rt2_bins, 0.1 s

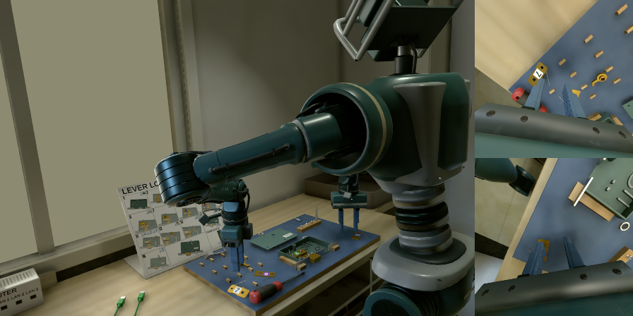R 294 -187 67, 0 1 -100, 72 69 1, 35. L 351 260 85, 0 -1 -100, 57 -82 1, 35. Base. Camera -350 806 550, 76 -62 -19, -64 -77 -7

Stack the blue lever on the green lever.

0 127 120 126 128 128 106 173 128 128 128 128 128 128 175 128 128 128
